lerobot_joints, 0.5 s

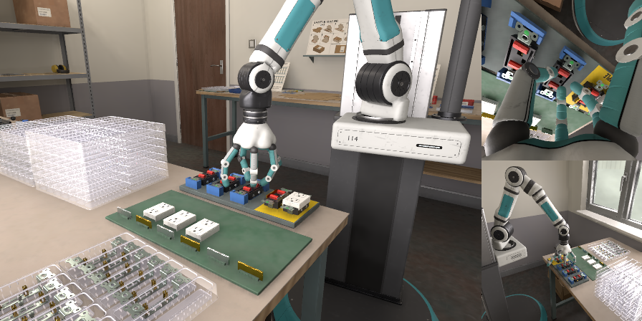R joints 40 16 129 0 35 -100, 364 -257 806, 0 0 -100, 50 87 0, 28, tips 0 -25 147, 112 -37 129, 14 19 147, -10 13 147, -68 -22 147. Torso joints 573. Base. Camera 1071 61 1103, -85 -43 -30, -45 89 0
{"j1.pos": 40.2, "j2.pos": 16.1, "j3.pos": 129.2, "j4.pos": 0.0, "j5.pos": 34.6, "j6.pos": -100.1, "grip.pos": 17, "thumb_x.pos": 0.0, "thumb_y.pos": -24.7, "thumb_z.pos": 147.0, "index_x.pos": 112.1, "index_y.pos": -36.5, "index_z.pos": 129.3, "middle_x.pos": 14.1, "middle_y.pos": 19.4, "middle_z.pos": 146.7, "ring_x.pos": -10.1, "ring_y.pos": 13.2, "ring_z.pos": 146.6, "little_x.pos": -68.1, "little_y.pos": -22.4, "little_z.pos": 146.9, "t1.pos": 573.2, "forward.pos": 0.0, "left.pos": 0.0, "turn_left.pos": 0.0}

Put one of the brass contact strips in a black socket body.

{"j1.pos": 27.4, "j2.pos": 22.7, "j3.pos": 117.7, "j4.pos": 0.1, "j5.pos": 39.4, "j6.pos": -62.5, "grip.pos": 18, "thumb_x.pos": 0.0, "thumb_y.pos": -24.8, "thumb_z.pos": 147.0, "index_x.pos": 111.5, "index_y.pos": -36.4, "index_z.pos": 129.7, "middle_x.pos": 14.8, "middle_y.pos": 20.1, "middle_z.pos": 146.8, "ring_x.pos": -10.1, "ring_y.pos": 13.2, "ring_z.pos": 146.6, "little_x.pos": -67.7, "little_y.pos": -22.4, "little_z.pos": 146.9, "t1.pos": 573.1, "forward.pos": 0.1, "left.pos": 0.0, "turn_left.pos": 0.0}
